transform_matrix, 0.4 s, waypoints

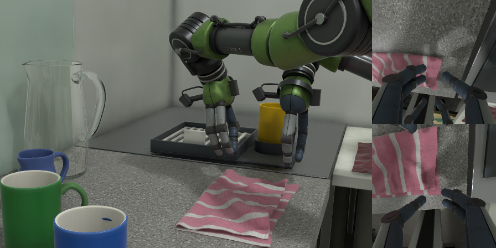R 403 -151 66, 0 5 -100, -7 -100 -5, 30, tips 0 -24 145, 12 23 146, -12 23 147. L 529 -163 65, -28 15 -95, -12 -99 -12, 30, tips 0 24 145, 12 -23 146, -12 -23 146. Base. Camera 290 815 323, 32 -93 -21, -94 -33 3
right matrix: 0.998 -0.066 0.003 0.403 -0.066 -0.997 0.048 -0.151 0.000 -0.048 -0.999 0.066; gripper: 0.030; thumb: 0.000 -0.024 0.145; index: 0.012 0.023 0.146; middle: -0.012 0.023 0.147
left matrix: 0.954 -0.116 -0.278 0.529 -0.077 -0.986 0.148 -0.163 -0.291 -0.120 -0.949 0.065; gripper: 0.030; thumb: 0.000 0.024 0.145; index: 0.012 -0.023 0.146; middle: -0.012 -0.023 0.146
base: 0.000 0.000 0.000

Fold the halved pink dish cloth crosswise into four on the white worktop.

right matrix: 0.998 -0.066 0.003 0.411 -0.066 -0.997 0.048 -0.147 0.000 -0.048 -0.999 0.027; thumb: 0.000 -0.023 0.146; index: 0.012 0.022 0.147
left matrix: 0.962 -0.070 -0.264 0.523 -0.019 -0.982 0.190 -0.159 -0.272 -0.178 -0.946 0.029; thumb: 0.000 0.025 0.145; index: 0.012 -0.024 0.146; middle: -0.012 -0.023 0.147
